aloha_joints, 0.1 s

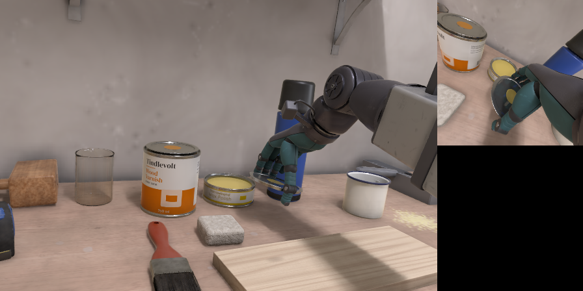R joints 45 102 60 8 -61 3, 541 -431 72, 18 8 -98, 68 -73 6, 93, tips 15 -12 121, 21 106 117, 4 105 123, -13 102 120, -28 99 100. Torso joints 524. Camera 365 196 272, 41 -89 -21, -89 -44 10
[0.793, 1.785, 0.060, 0.148, -1.071, 0.059, 1.00, 0.015, -0.012, 0.121, 0.021, 0.106, 0.117, 0.004, 0.105, 0.123, -0.013, 0.102, 0.120, -0.028, 0.099, 0.100, 0.524]

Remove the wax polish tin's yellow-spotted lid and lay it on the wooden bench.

[0.829, 1.727, 0.039, 0.204, -1.005, 0.103, 1.00, 0.015, -0.011, 0.120, 0.021, 0.105, 0.117, 0.003, 0.103, 0.124, -0.012, 0.100, 0.120, -0.028, 0.099, 0.100, 0.524]
